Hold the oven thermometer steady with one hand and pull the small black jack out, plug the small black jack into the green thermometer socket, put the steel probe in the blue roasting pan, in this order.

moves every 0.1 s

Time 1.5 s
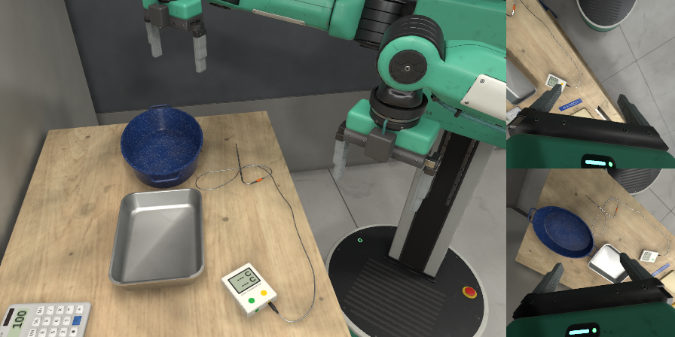C540 R463596445500600500582500442110e484582526 L546610361500600500582500443110e633576335

R502499500 L502499500
R503500499500501500500 L502499501500493500500e501494501
R504502496500503500500 L501499501500482500500e503485502
R506505490500507499500 L501499500500470500500
R509510484500512498500 L502499500500459500500
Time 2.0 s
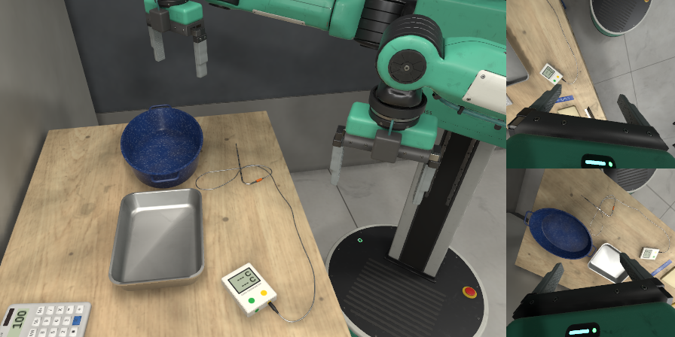C540 R464598442501600500577499436110e484581525 L546610361500600500596500472110e634572335

R511513480500515497500 L502499500500452500500
R512514479500515497500 L502499500500447500500
R512513479500515497500 L502499500500445501500
R512512480500515497500 L502499501499445501500e501491502
R511513479500515497500 L502499501500445500500
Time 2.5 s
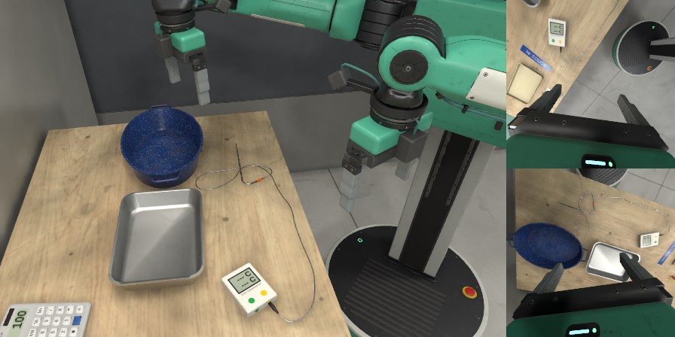C540 R470606430507600499556495417110e482582518 L546610361500600499576500565110e635568336

R511513480499514497500 L501499501500446500500
R511513479499514497500 L501499500500445500500
R511513479500515497500 L502499500500445500500
R512513479500515497500 L502499500500445500500
R512513479500515497500 L502499500500445500500e500489504
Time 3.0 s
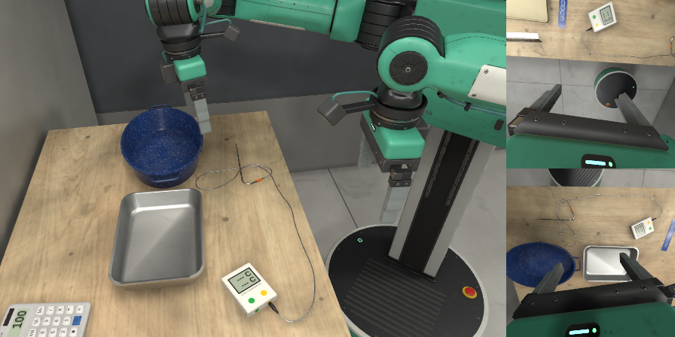C540 R475614418512599496531493405110e480583511 L546610361501600500484500599110e636564337

R511512480500515497500 L501498501499447500500
R511513480500515497500e498500484 L501498501499449500500
R511513479499515497500e498500484 L502499501500455500500
R511512478499515498497e499500485 L502499500500462501500
R511513479500515498500 L499503498501470501500
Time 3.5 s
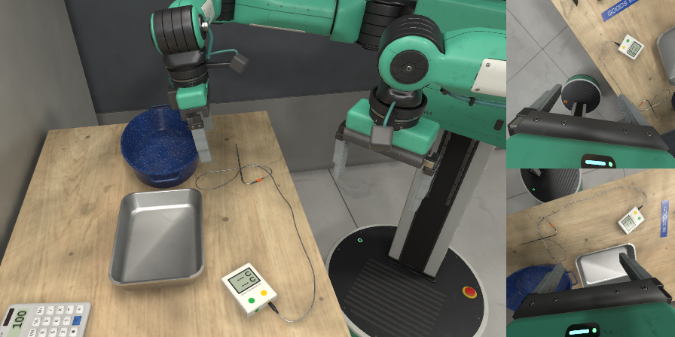C540 R480622407516598492502492400107e479583504 L546610361500600500416500555110e637558339

R511513479500514497500 L493508496503479500496
R511513479499514497500 L488512494504484500500
R511514479499515497500 L486516493505484500495
R510513479500515497500 L486517492505483500500
R511512479500515497500 L486516492505483501500
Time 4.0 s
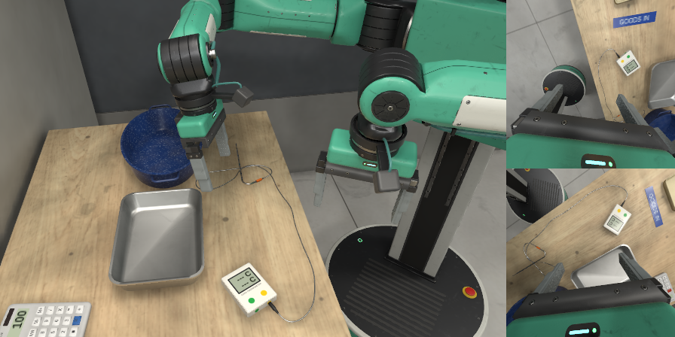C540 R484629395519597488475493404107e479585496 L539618357499600508403497525105e632563339

R511513479500515497500 L485516492505483501500
R511513479500515497500 L485515492505484501496
R510513479499515498500 L485515492505484501500
R511513479499515498500 L486516492505483501500
R511512479500514497500 L486516492505483500500
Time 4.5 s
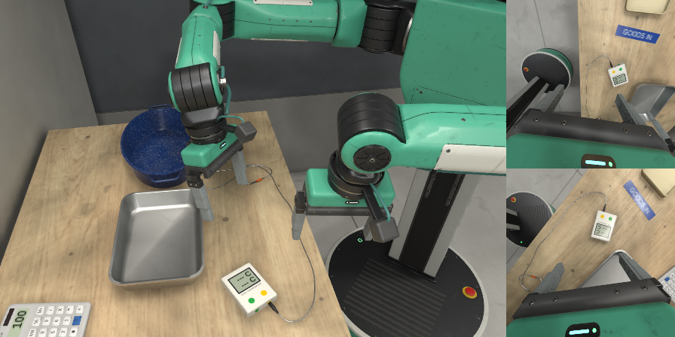C540 R489637384520596482449494414107e479587488 L530627353495598517400496493101e627570340

R511513479500515497500 L485515492505483501496
R510513480500515497500 L485515492505483501500
R509511482500515497500 L486515493505483501500
R507509486499515497500 L488514494505483501500
R506508489499515498497e501501492 L489512494505483501497
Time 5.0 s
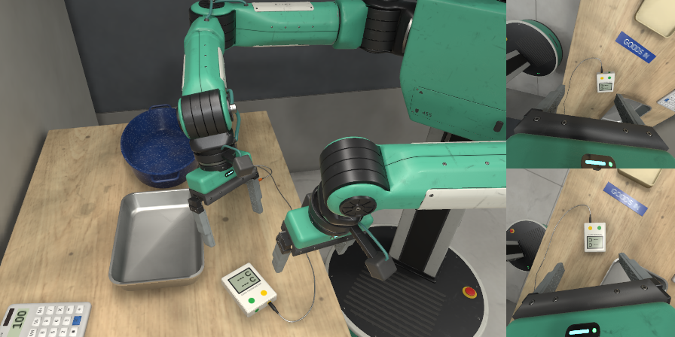C540 R493644374520595476427498432107e479590481 L522635349487596524408497462094e622578341

R506509489500513498500 L491511496505483500500
R507512487500511498500 L492511497505483500497
R507522487500507499500 L490520497504488501500
R508531486 L485533498502494501500
R506534489500501500500 L485538501
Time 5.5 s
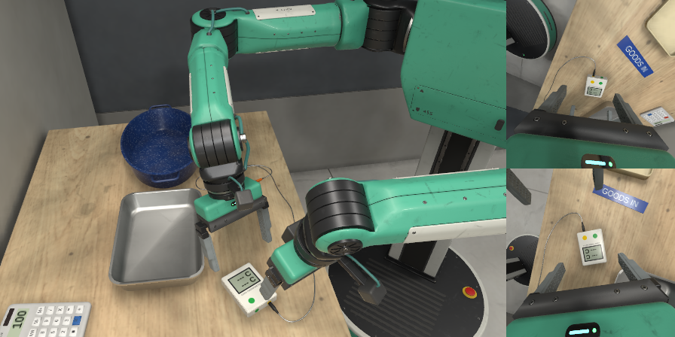C540 R496656367518595474418500443104e480594475 L515648347482595527418500443091e618585343

R504529494499500500497 L490532504500500500497
R503519499499500500500 L496521504
R502510501 L500512504
R502503500 L502505502
R501501500
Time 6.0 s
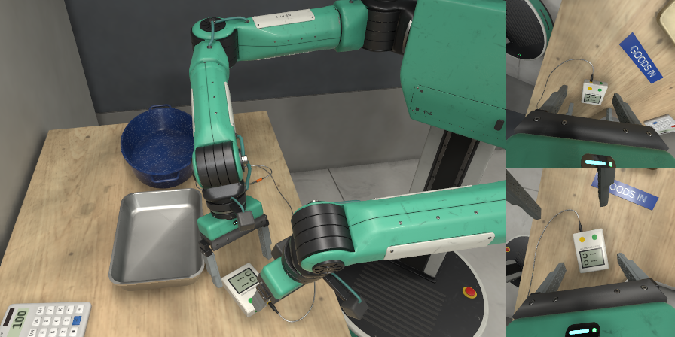C540 R497663366519595473418500443101e481598473 L512657349482595527418500443088e614592346

hold
hold
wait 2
R502498500
R503497500 L503498501
R503497501
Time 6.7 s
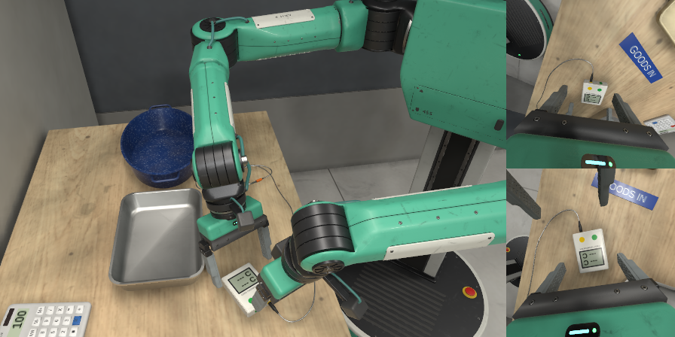C540 R496663366519595473418500443101e481598473 L512657349482595527418500443088e615592346

L503498500
hold
hold
R501502500500500500497 L501502502
R500506500 L501506503500500500493
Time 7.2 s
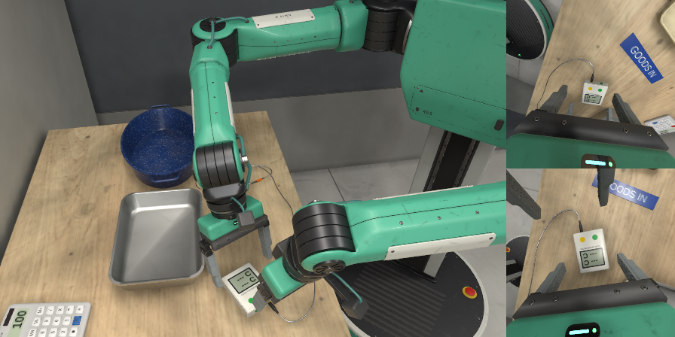C540 R497664366519595473418500443098e480598473 L513657349482595527418500443088e615592346

R500512500500499500500 L500513503500499500500
R500517500500499500487 L499517504500499500491
R500517500 L499517504
R501513500 L500513504
R501507500 L501507503500499501500
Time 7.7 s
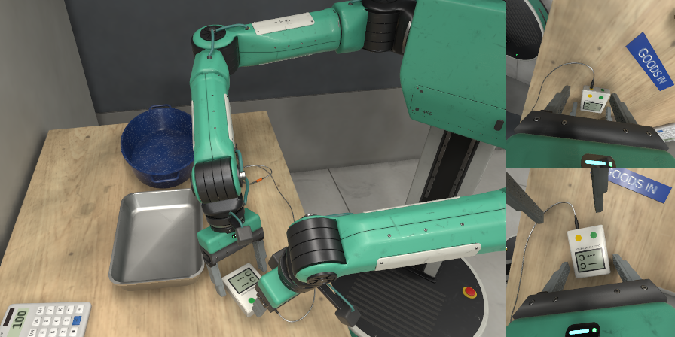C540 R496672366519594474418501442085e481602472 L512665351482595527418501443078e613596347

R501503501 L501503502
hold
hold
R501499500500500501470
L502499500
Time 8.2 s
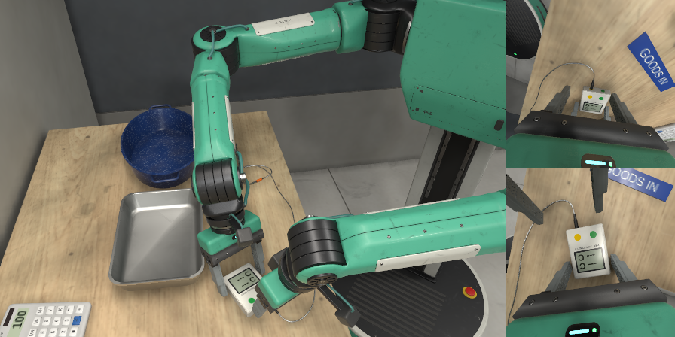C540 R496673366519595474418500442068e481602472 L511666351481595527419500442078e613597347

hold
hold
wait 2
L501502501500500500485
L501505501500500500460
L500511502500500500464
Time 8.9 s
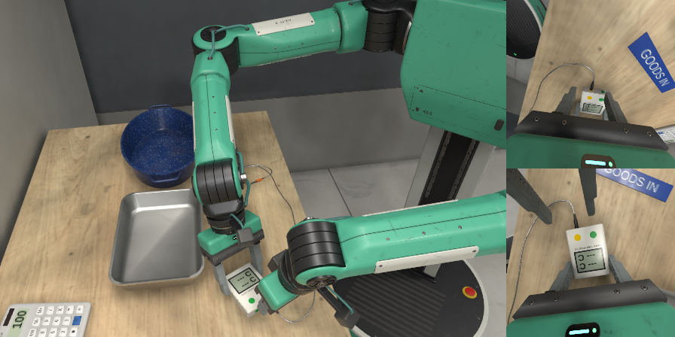C540 R496673366519595474418500442067e481602472 L511667351481595527419500442044e613598347

L499515501499501500480
L500515501
L501512501500500500500
L501507501
R502498501 L501503501
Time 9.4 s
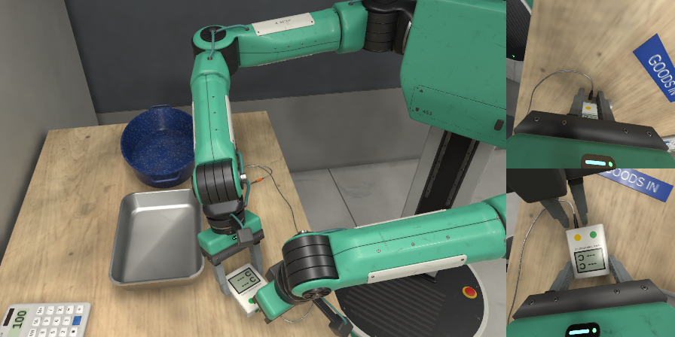C540 R496673366519595474418500442067e481602472 L511674351482595527418501443024e611602349

hold
hold
L502499501500500501476
hold
hold
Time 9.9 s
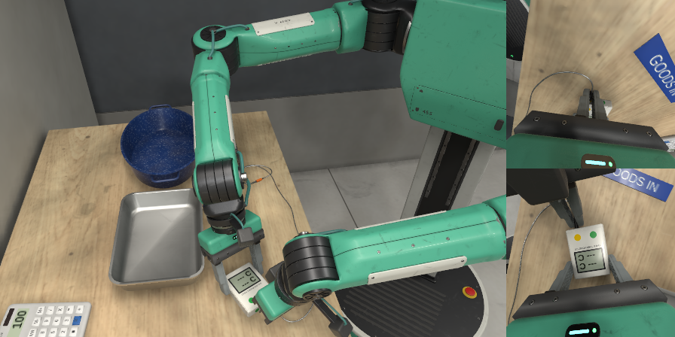C540 R496673366518595474418500442067e481602472 L510675352481595527418500443006e612602349

hold
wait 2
L503499499
L505499496
L508499492
L510499488
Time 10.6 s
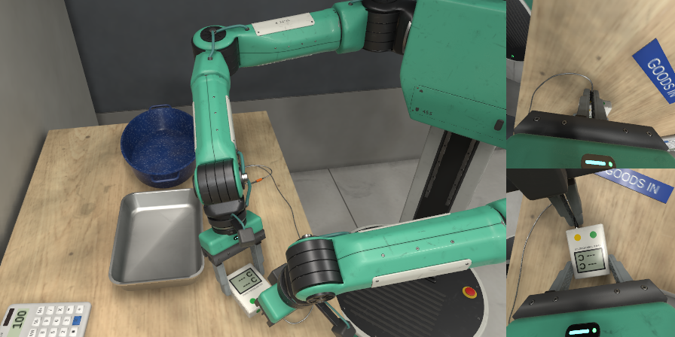C540 R496673365519595473418500442067e481602472 L512675350481594527418500443005e613602348

L506499485
L499499486
L493499490
L490499492
L491499497
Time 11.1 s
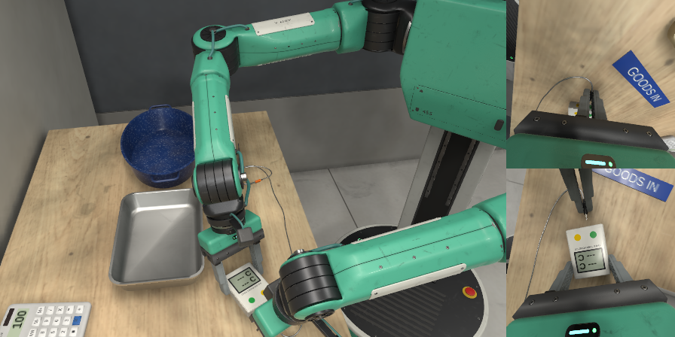C540 R496673366518595474418500442067e481602472 L509675344481594527418500443005e609604352

L494498501
L498498502
L500498502
L501499501
hold
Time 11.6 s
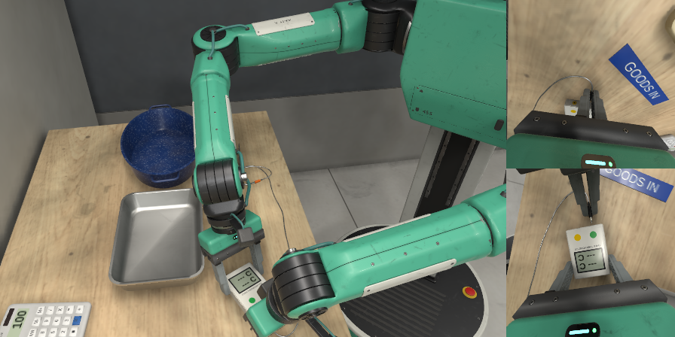C540 R496673366518595474418500442067e481602472 L507675344481595527418500443005e606605356

hold
hold
L502498502
hold
L502498503
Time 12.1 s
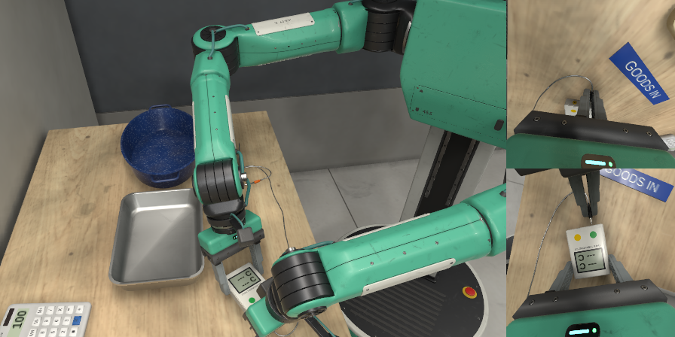C540 R496673366518595474418500442067e481602472 L507675345481595527418500443005e606605356

L501498505
L499498505
L499498505
L499499507
L498499507
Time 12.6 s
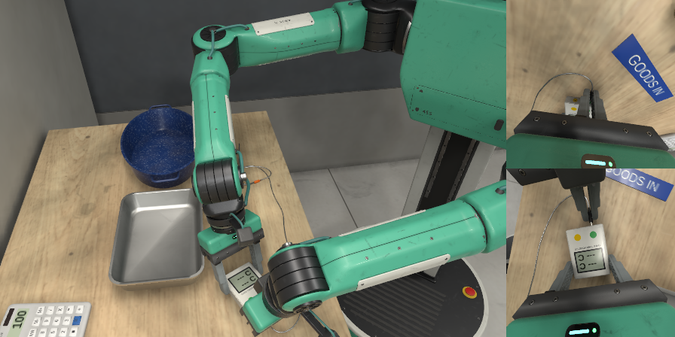C540 R496673366518595474418500442067e481602472 L506675346481595526418500442005e605604357

L498498507
L498498508
L499498507
L499498506
L501498504
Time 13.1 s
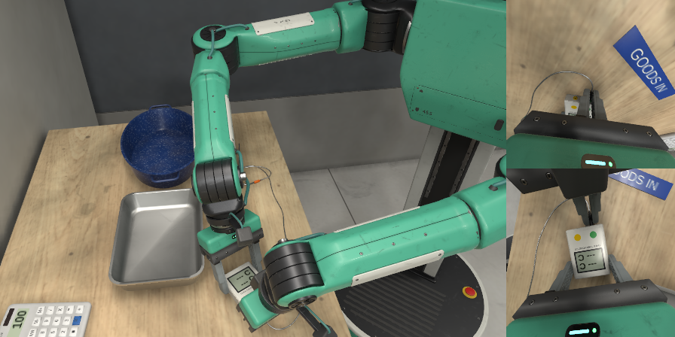C540 R495673366518595474418500443067e481602472 L504675348482595526418500442005e603605358

L502498503
L504498501
L505498499
L504499499
hold
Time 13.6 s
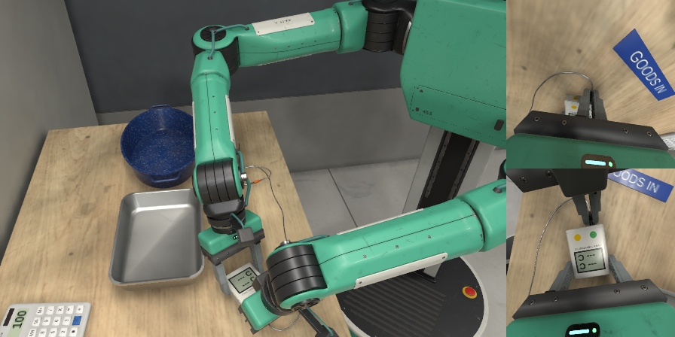C540 R496673366519595474418500442067e481602472 L505675347481595527418500443005e604605357

L503499500
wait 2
R501499500500500500500 L503498501
R501499501500500500523 L502498501500500500517
Re500497497
hold
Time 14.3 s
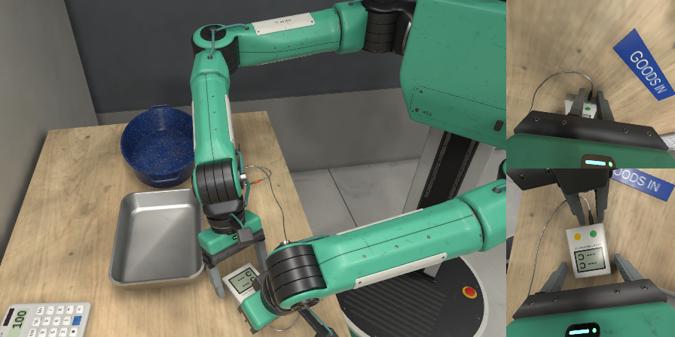C540 R496673366519595474418500442090e481602472 L505675348481595527418500443022e604605358

hold
R502497500 L502497501
R501491500 L502492501
R501482500 L503484501
R501467501 L507469500
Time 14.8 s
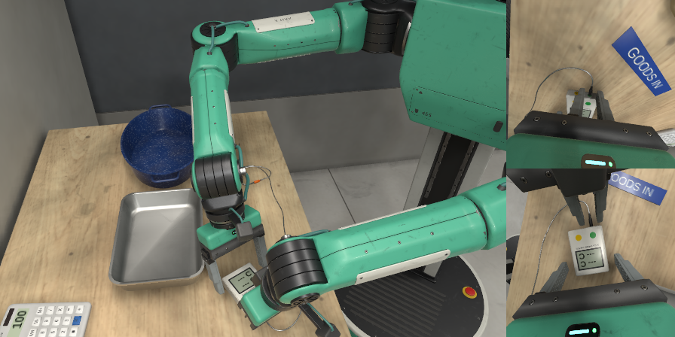C540 R496668366519595474418500442090e481600472 L505670348481595527418500443022e605603356

R502454503500500500495 L513458498
R502453513502501501500 L523457493
R501460525504503502478 L533464490
R500475539507506504500 L540471488e537477470
R499489548510508505486 L542475487
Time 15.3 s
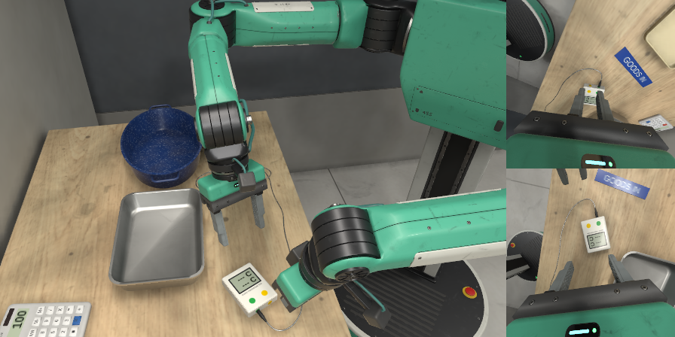C540 R496649378513597479415500447058e479590481 L520651343481595526418500442022e620589342

R499496554511508505500 L543476486
R499499556510508505486 L544478486
R499499555510508506500 L543477486500500499500
R499500555510508505492 L543477486
R499500555509508504500 L543476486
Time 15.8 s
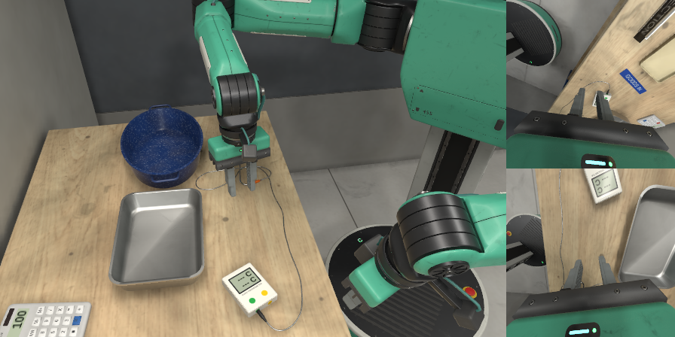C540 R495649407502600495408500461032e479587500 L542639335481595526418500442022e643580330

R499502556507508503497e504498539 L543477486
R500503554504508502500 L536481489
R500503554501507501500 L528485491
R499503553501507500500 L517490495
R498504553501507499495 L510495498
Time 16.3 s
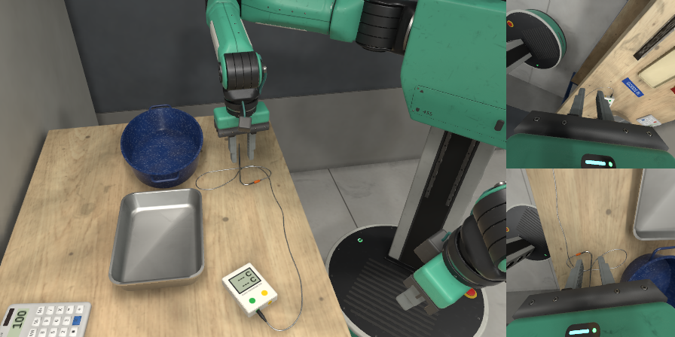C540 R495650436500600500403500474024e484589526 L556631330481595526418500442022e659576325

R499504552501507500500 L505498499
R500507551500507500496
R500518544500507500500
R500530535501506500500
R500533521501505500500
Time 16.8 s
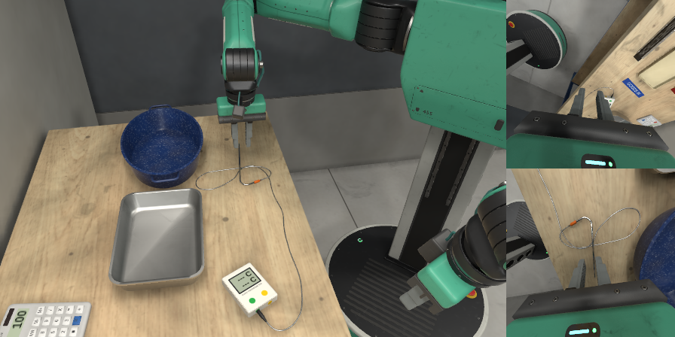C540 R494661459500600500401500486020e496594551 L557631329482595527418500442022e660575325

R501529508
R501519502
R501510501500501500500
R501503500
hold
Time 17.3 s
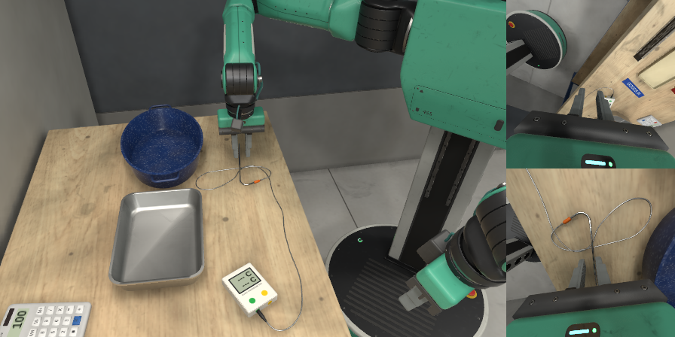C540 R494668460500600500401500488020e496595551 L556631329482595527418500442022e659575325

hold
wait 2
R501499501500500500497
R500501501500501500500
R499503501500503500500
R499504501500504501500
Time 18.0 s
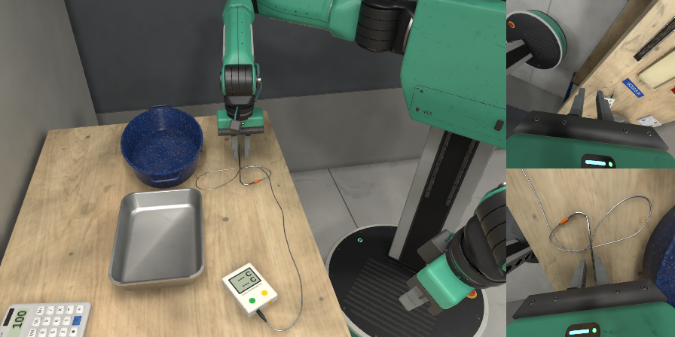C540 R493670460501600500400501491017e496595551 L556631329482595527418500442022e659575325

R499504501500504501500
R499504501500504500500
R499504501500504500500
R500504501
R501504501
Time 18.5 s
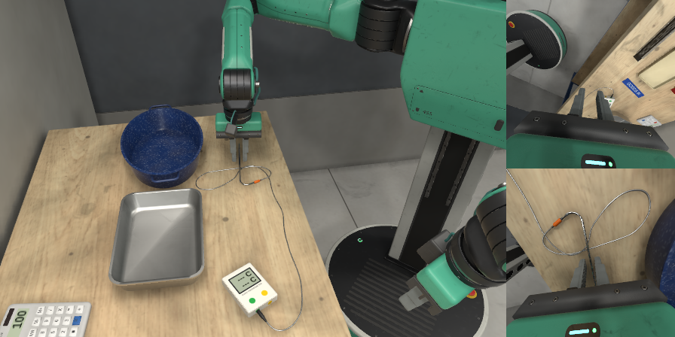C540 R492672460500600500400500497017e496595551 L556631329482595527418500442022e659575325

R501504500
R501504500
R501504500
R501504500
R501504500
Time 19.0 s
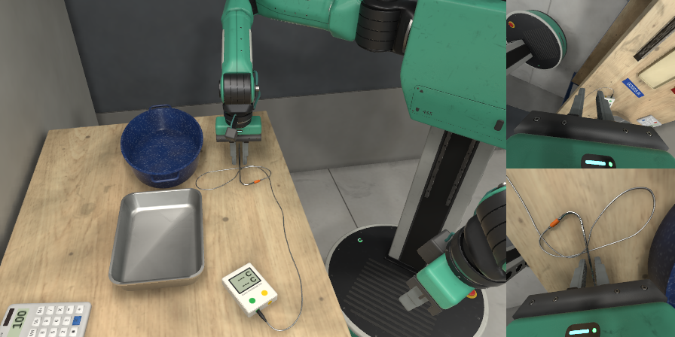C540 R492675460500600500400500497017e496595550 L557631329482595527418500442022e659575325

R501499500
hold
hold
hold
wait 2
R502499500500500500491
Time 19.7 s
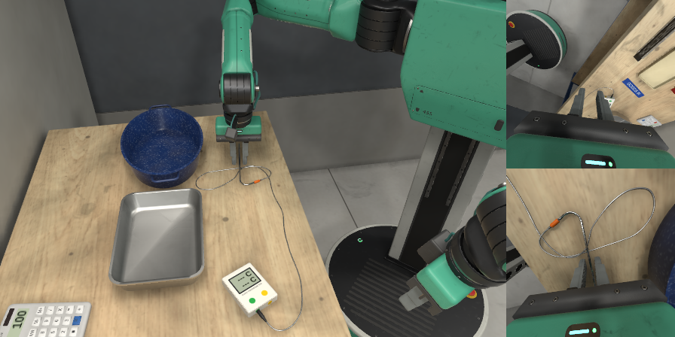C540 R492675460500600500400500497017e496595550 L556631329482595527418500442022e659575325

hold
hold
R501498501
R501498501500500500494
hold
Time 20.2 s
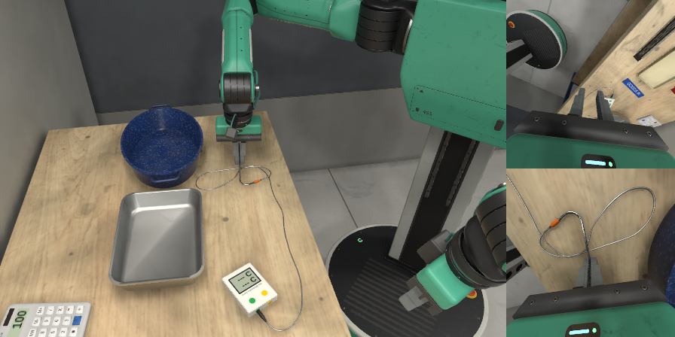C540 R492675461500600500400500497003e496595551 L556631329482595527418500442022e659575325

R501499500
hold
hold
R501492500
R501482500
R502466500
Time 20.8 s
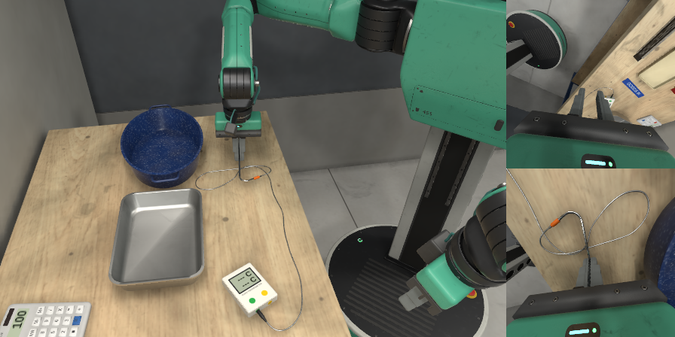C540 R492670460500600500400500497003e496595551 L556631329482595527418500442022e659575325

R500454501
R493451501500499500500
R482455502500498500500
R467471503500495500500
R455487504500491500500
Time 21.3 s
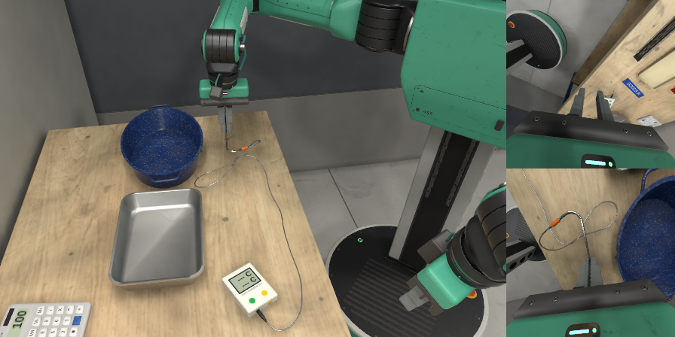C540 R482649461500600500400500491003e498594554 L557631329482595527418500442022e659575325

R449496504501490500500
R448499505500490501500
R449500505500490501500
R449502505500490501500
R449504505500492501500
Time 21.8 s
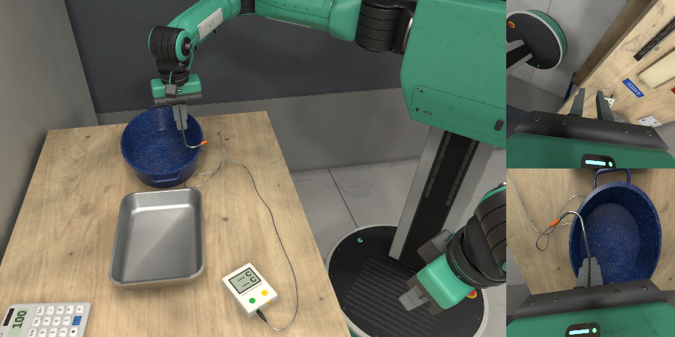C540 R454650464501600500404501473003e495594549 L556631329482595527418500442022e659575325

R450506504500494501500
R458507504
R469507503
R481504502
R491502501
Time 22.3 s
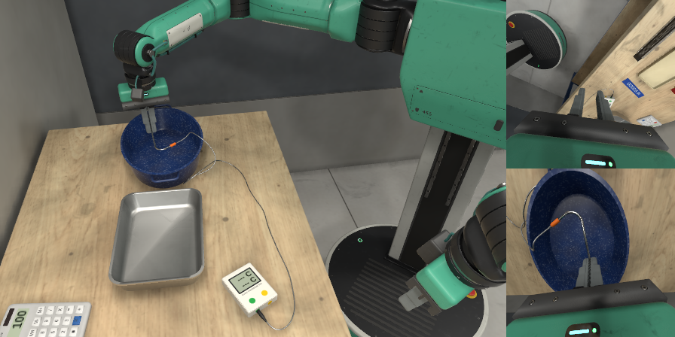C540 R436653466501600500405501470003e491594542 L556631329482595527418500442022e660575325

R497500501
hold
hold
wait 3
R501503499
R501509497
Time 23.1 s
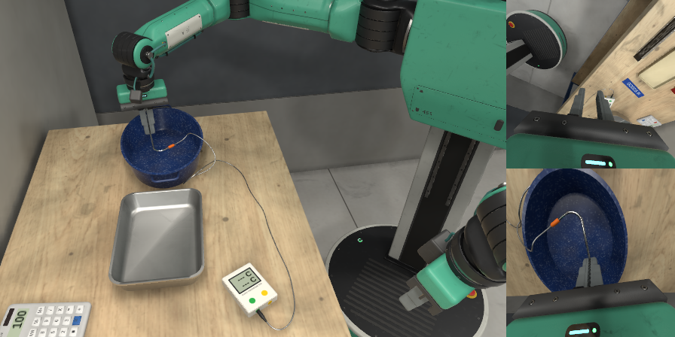C540 R435654466500600500405500470003e490594542 L557631329482595527418500442022e660575325

R501518496
R501526496e495500492
R502530498e496499492 Le497500501
R502528499
R501521500
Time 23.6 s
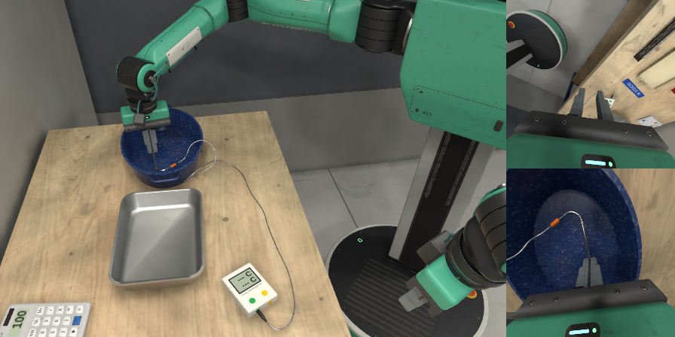C540 R435669464500600500405501470003e489594539 L556632329482595527418500442022e659575325

R501517501
R501510500
R502504500500500500515
hold
R501499500
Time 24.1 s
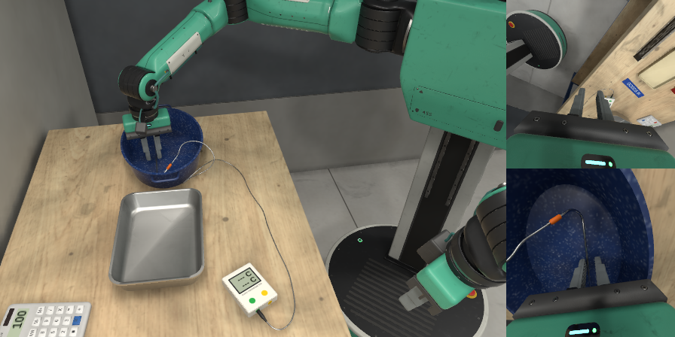C540 R435673464501600500405501470018e488595538 L556631329482595527418500442022e660575325

hold
hold
hold
R502492501
R502483501
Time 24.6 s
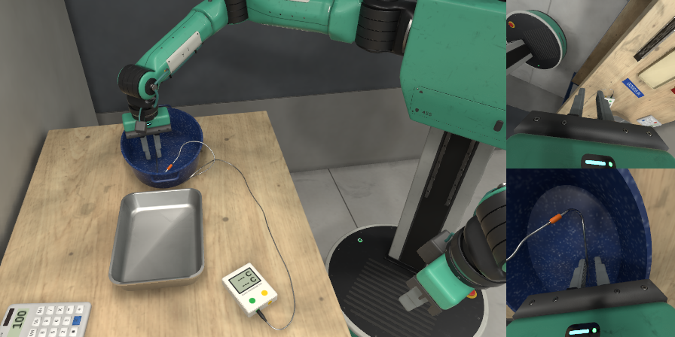C540 R435673464501600500405501470018e488595538 L556631329482595527418500442022e660575325

R501468500
R501457500
R501451500
R502451500
R506452501
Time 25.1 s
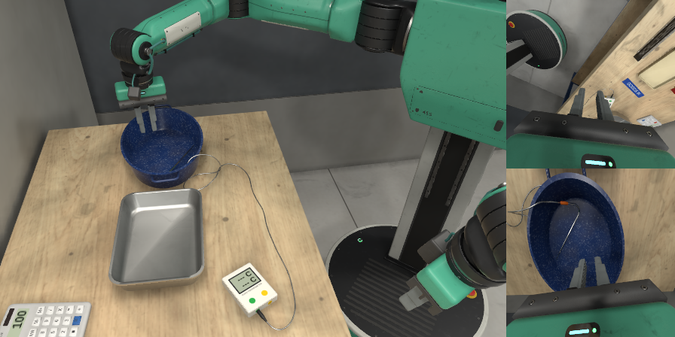C540 R435649464500600500405500470018e490593541 L557631329482595527418500442022e660575325

R511454502500500500506
R521458505
R531464507500500500512
R538470508
R540474509500500500515
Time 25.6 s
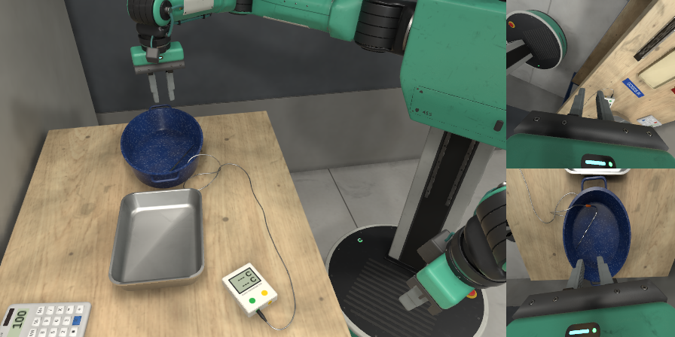C540 R449629467500600500405500470033e493593547 L557631329482595527418500442022e659575325

R535479508
R527484505
R517490503
R510494502
R505496501
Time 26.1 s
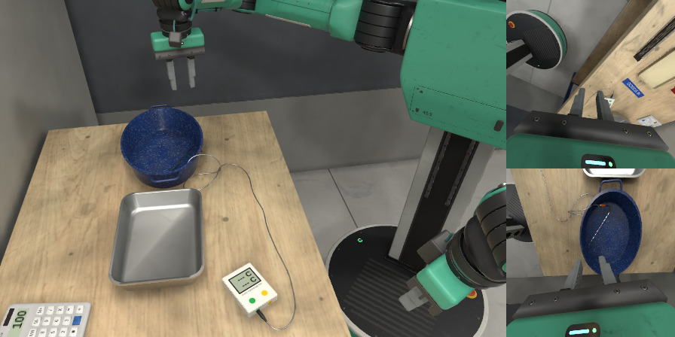C540 R459623469500600500405500470033e497594552 L556631329482595527418500442022e659575325

R503498500
hold
hold
hold
hold
